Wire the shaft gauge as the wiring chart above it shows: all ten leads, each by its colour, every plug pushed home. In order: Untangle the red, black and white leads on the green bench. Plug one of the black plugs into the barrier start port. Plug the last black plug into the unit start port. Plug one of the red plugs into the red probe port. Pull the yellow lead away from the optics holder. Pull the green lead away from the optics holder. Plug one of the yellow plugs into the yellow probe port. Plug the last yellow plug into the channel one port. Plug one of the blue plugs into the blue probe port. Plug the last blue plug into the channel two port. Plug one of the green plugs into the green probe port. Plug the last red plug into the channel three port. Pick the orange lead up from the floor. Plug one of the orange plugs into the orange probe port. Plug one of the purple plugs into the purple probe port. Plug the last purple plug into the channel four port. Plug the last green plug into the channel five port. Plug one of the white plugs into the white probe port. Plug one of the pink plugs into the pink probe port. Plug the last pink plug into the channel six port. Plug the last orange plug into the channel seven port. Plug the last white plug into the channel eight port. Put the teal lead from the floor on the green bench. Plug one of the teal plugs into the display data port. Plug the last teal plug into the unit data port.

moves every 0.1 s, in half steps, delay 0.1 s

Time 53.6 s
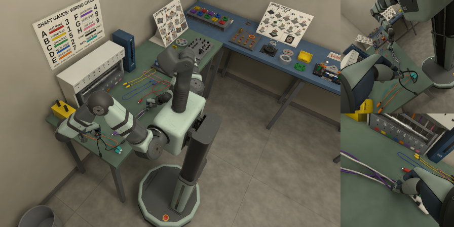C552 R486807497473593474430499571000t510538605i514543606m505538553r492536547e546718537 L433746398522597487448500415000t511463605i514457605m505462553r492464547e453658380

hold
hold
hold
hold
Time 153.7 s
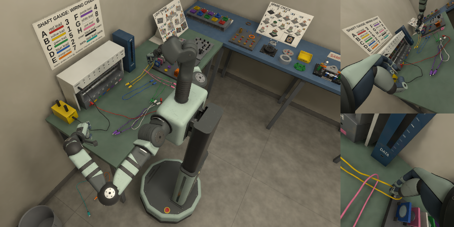C552 R483789601492599491424500566000t513533605i514544606m505537556r492534550e523700541 L420750409518591538522534409013t514479590i514442592m505463562r492466556e462727323

R502416500m500500498r500501498
R502416500
R502412498498498502500
R502408498r500501499e510454482
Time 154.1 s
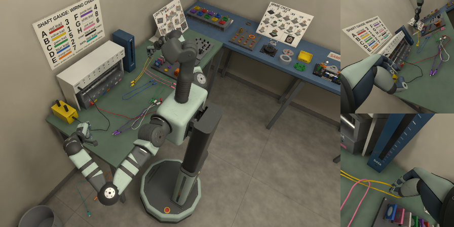C552 R483772601491599490424500565000t513533605i515544606m505537554r492535548e525688538 L420750409518591538522534409013t514479590i514442592m505463562r492466556e462726323

R502404498500498500500
R502402498500496500500
R502404498
R504404501500498500500
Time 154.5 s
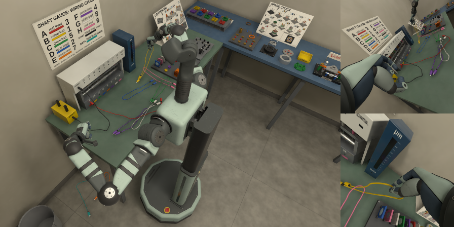C552 R483752601491599489423500563000t513533605i515544606m505537554r492536547e528678534 L419750409518591538522534409013t514479590i514442592m505463562r492466556e462726323

R502404498500498500500
R502402498500496500500
R502404498
R504404499500498500500
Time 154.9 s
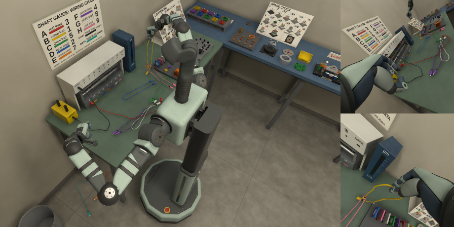C552 R484730601491599489421500562000t513533605i515544606m505537554r492536547e534670530 L419750409518591538522534409013t514479590i514442592m505463562r492466556e462726323

R505404497500496500500
R503406496
R502410498
R502424498500498500500
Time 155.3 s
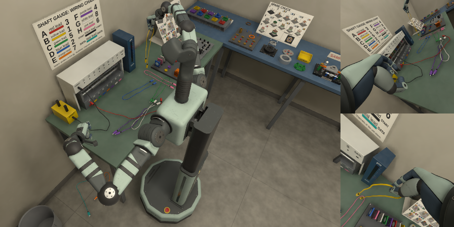C552 R484713601492599489420500560000t513533605i515544606m505537554r492536547e538668530 L420750409518591538522534409013t514479590i514442592m505463562r492466556e462726323

R502444498
R502470498
hold
R502498498
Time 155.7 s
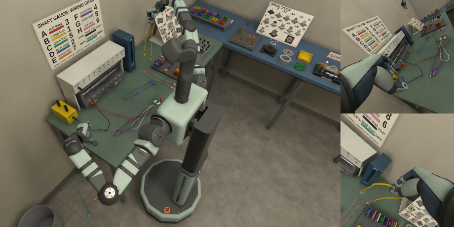C552 R484703601492599489420500560000t513533605i515544606m505537554r492536547e541669532 L420750409518591538522534409013t514479590i514442592m505463562r492466556e462726323

hold
hold
hold
hold
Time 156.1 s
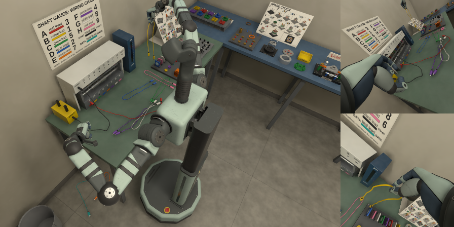C552 R484703601492599489420500560000t513533605i515544606m505537554r492536547e541669532 L420750409518591538522534409013t514479590i514442592m505463562r492466556e462726323

hold
hold
hold
hold
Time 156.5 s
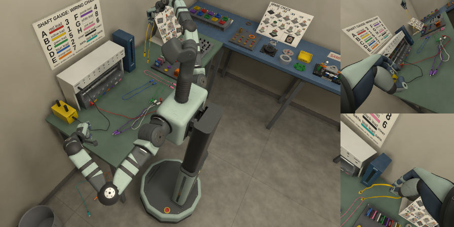C552 R484703601492599489420500560000t513533605i515544606m505537554r492536547e541669532 L419750409518591538522534409013t514479590i514442592m505463562r492466556e462726323

R495500485500496502500
R486500467500492502500
R475500448500488500500
R468500437500484500500
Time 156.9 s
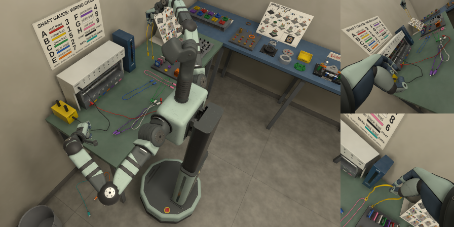C552 R482703597492599489418500557000t513533605i515544606m505537554r492536547e541667530 L420750410518591538522534409013t514479590i514442592m505463562r492466556e462726323

R458502424498480500500
R453504415498478502500
R452504411498476502500
R453504409498476502500
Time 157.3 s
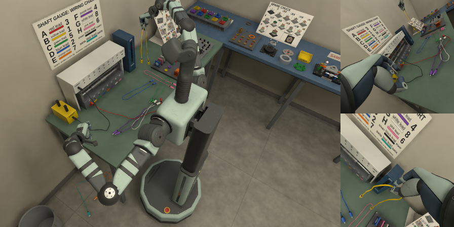C552 R472704578494599487409500542000t513533605i515544606m505537554r492536547e536659519 L419750409518591538522534409013t514479590i514442592m505463562r492466556e462726323

R451502409498476500500e467486459
R450502411498478500500
R452504411498478500500
R452504411498476502500
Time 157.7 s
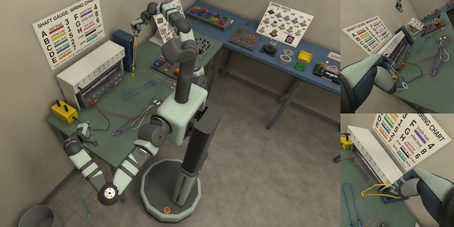C552 R461705559496599485404501527000t513533605i515544606m505537554r492536547e530655510 L419750409518591538522534409013t514479590i514442592m505463562r492466556e462726323

R452504411498476502500
R452504413498478502500
R454504414498478502500
R455504416498478502500
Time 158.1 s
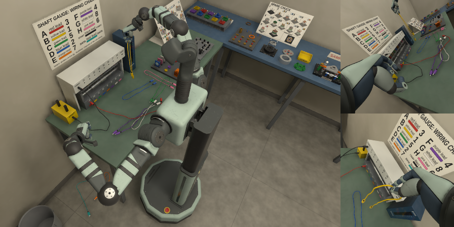C552 R451706541498599483401500511000t513533605i515544606m505537554r492536547e525654503 L419750409518591538522534409013t514479590i514442592m505463562r492466556e462726323

R458506423500478500500
R461510429500480500500
R464512436498484502500
R466512442498486502500
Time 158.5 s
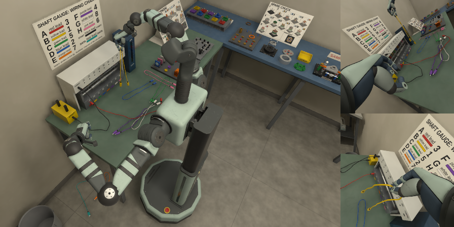C552 R442708525501599483400500496000t513533605i515544606m505537554r492536547e520655498 L419750409518591538522534409013t514479590i514442592m505463562r492466556e462726323

R470512447500486500500
R473514452500488500500
R474518454500488502500
R477522459500488502500
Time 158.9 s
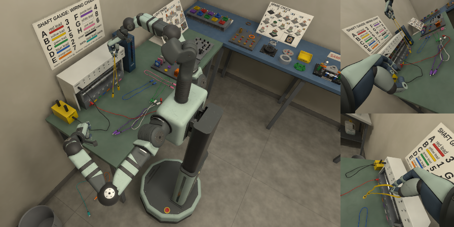C552 R436711516502599483401500488000t513533605i515544606m505537554r492536547e517656496 L419750409518591538522534409013t514479590i514442592m505463562r492466556e462726323

R484532466500490500500
R488542477500492500500
R494554487500492500500
R499556494500492500500
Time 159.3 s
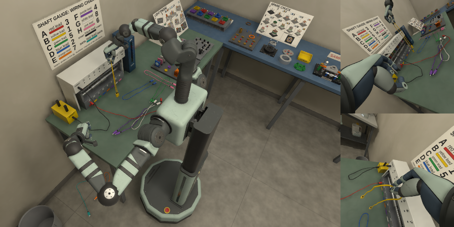C552 R432718509503599483402500481000t513533605i515544606m505537554r492536547e512658493 L419750409518591538522534409013t514479590i514442592m505463562r492466556e462726323

R504538499
hold
hold
hold
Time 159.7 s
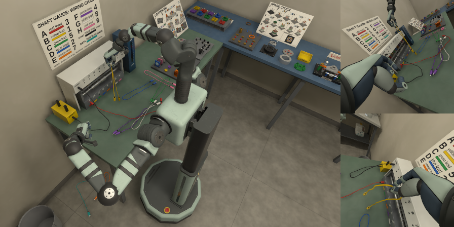C552 R432725509504599483402500478000t513533605i515544606m505537554r492536547e510661493 L419750409518591538522534409013t514479590i514442592m505463562r492466556e462726323

hold
hold
R504500503
hold
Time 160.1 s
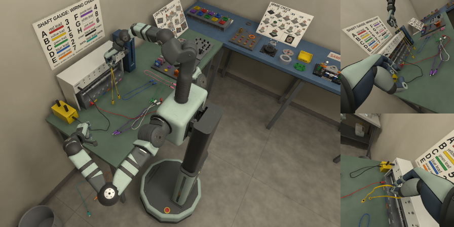C552 R432725509504599483402500479000t513533605i515544606m505537554r492536547e510661493 L419750409518591538522534409013t514479590i514442592m505463562r492466556e462726323

hold
hold
R507526503500498502500
R512556511500496502500
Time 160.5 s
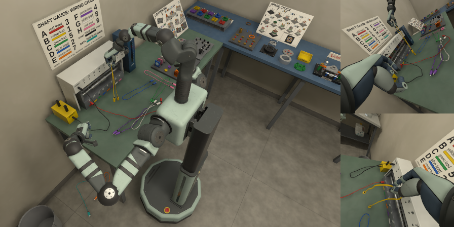C552 R432726509504599483402500478000t513533605i515544606m505537554r492536547e509661493 L419750409518591538522534409013t514479590i514442592m505463562r492466556e462726323

R519572520500494500500e475528511
R525568527
R534566535
R543562543
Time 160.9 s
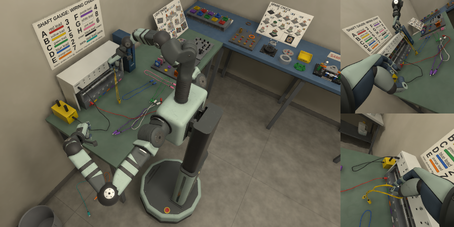C552 R436740513504599483403500475000t513533605i515544606m505537554r492536547e506665495 L419750409518591538522534409013t514479590i514442592m505463562r492466556e462726323

R550560548
R551558553
R551560553
R550560555
